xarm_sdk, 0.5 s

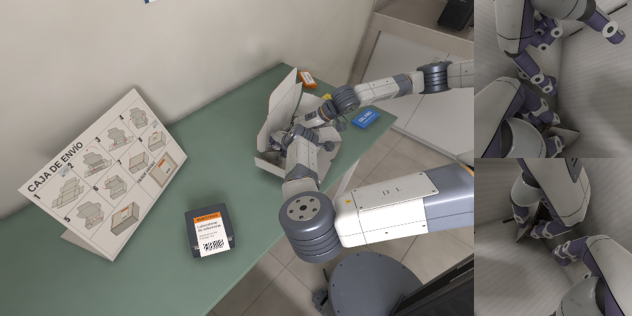R 550 64 48, 2 1 -100, 76 65 3, 88, tips 20 2 126, 24 106 124, 5 105 127, -10 40 66, -21 39 59. L 563 161 41, 17 14 -97, -73 68 -3, 0, tips 13 -39 123, 20 -51 124, 5 -49 123, -10 -43 56, -22 -42 50. Base. Camera 185 711 764, 49 -45 -75, -68 -73 0
right.set_servo_cartesian([549.5, 63.8, 47.7, 178.5, 0.2, 130.9])
right.set_gripper_position(783)
right.move_thumb(20.2, 2.0, 126.2)
right.move_index(23.8, 106.3, 124.1)
right.move_middle(5.3, 104.5, 127.4)
right.move_ring(-9.6, 40.1, 66.0)
right.move_little(-21.4, 39.1, 59.3)
left.set_servo_cartesian([562.7, 160.6, 40.8, -178.3, 12.7, -132.4])
left.set_gripper_position(0)
left.move_thumb(13.3, -38.9, 122.9)
left.move_index(19.7, -51.3, 124.4)
left.move_middle(5.5, -49.3, 123.4)
left.move_ring(-9.9, -43.3, 55.6)
left.move_little(-21.8, -42.0, 50.4)
base.move(0.0, 0.0, 0.0)

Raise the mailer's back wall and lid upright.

right.set_servo_cartesian([549.8, 30.6, 159.7, 176.2, -2.0, 127.2])
right.set_gripper_position(850)
right.move_thumb(15.0, -12.1, 123.0)
right.move_index(23.7, 106.5, 124.3)
right.move_middle(6.3, 106.5, 125.4)
right.move_ring(-9.7, 40.1, 66.1)
right.move_little(-20.6, 38.9, 59.3)
left.set_servo_cartesian([557.7, 172.6, 2.3, -180.1, 12.1, -138.5])
left.move_thumb(19.3, -70.6, 106.1)
left.move_index(19.5, -36.0, 116.7)
left.move_middle(4.7, -33.5, 114.4)
left.move_ring(-10.0, -43.6, 55.4)
left.move_little(-21.5, -42.0, 50.7)
